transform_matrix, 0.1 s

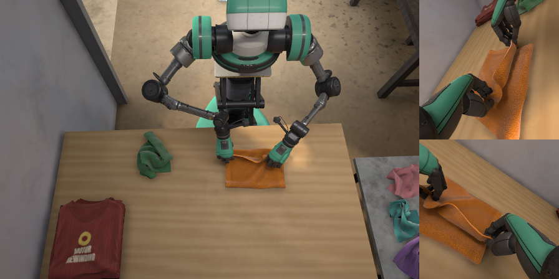R 470 -83 852, -7 16 -99, 100 2 -7, 0, tips 14 47 121, 24 55 126, 3 54 124, -13 50 122, -28 52 109. L 493 111 845, 2 -1 -100, -70 72 -2, 0, tips 16 -45 122, 23 -60 126, 4 -59 126, -13 -52 122, -27 -55 109. Base. Camera 963 -194 2176, -40 1 -92, 2 100 0
right matrix: -0.006 0.997 -0.074 0.470 0.988 0.017 0.156 -0.083 0.156 -0.072 -0.985 0.852; gripper: 0.000; thumb: 0.014 0.047 0.121; index: 0.024 0.055 0.126; middle: 0.003 0.054 0.124; ring: -0.013 0.050 0.122; little: -0.028 0.052 0.109
left matrix: -0.718 -0.696 0.016 0.493 -0.696 0.718 -0.014 0.111 -0.002 -0.021 -1.000 0.845; gripper: 0.000; thumb: 0.016 -0.045 0.122; index: 0.023 -0.060 0.126; middle: 0.004 -0.059 0.126; ring: -0.013 -0.052 0.122; little: -0.027 -0.055 0.109
base: 0.000 0.000 0.000

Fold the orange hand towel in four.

right matrix: -0.008 0.993 -0.115 0.457 0.990 0.024 0.140 -0.082 0.142 -0.113 -0.983 0.840; thumb: 0.019 0.069 0.109; index: 0.020 0.037 0.118; middle: 0.004 0.048 0.121
left matrix: -0.718 -0.696 0.002 0.484 -0.696 0.718 -0.007 0.112 0.004 -0.006 -1.000 0.835; thumb: 0.019 -0.069 0.109; index: 0.020 -0.041 0.118; middle: 0.005 -0.049 0.121
